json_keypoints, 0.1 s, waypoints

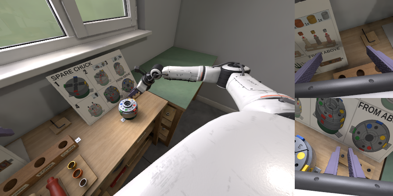R 602 -229 49, 50 41 -77, 63 -77 0, 22. L 506 321 193, 57 10 -82, 17 -98 0, 128. Base. Camera 137 -46 505, 58 -39 -71, -56 -83 0
{"right": {"points": [542.2, -277.9, 141.1, 588.9, -213.1, 49.1, 615.4, -245.4, 49.3]}, "left": {"points": [438.2, 309.5, 290.8, 519.0, 248.6, 192.6, 493.3, 394.4, 192.7]}, "base": [0.0, 0.0, 0.000]}

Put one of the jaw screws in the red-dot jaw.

{"right": {"points": [542.3, -276.7, 126.1, 588.6, -212.0, 33.8, 615.1, -244.2, 34.0]}, "left": {"points": [438.2, 310.1, 291.3, 518.2, 248.3, 192.9, 493.4, 394.3, 192.6]}, "base": [-0.1, 0.0, 0.000]}
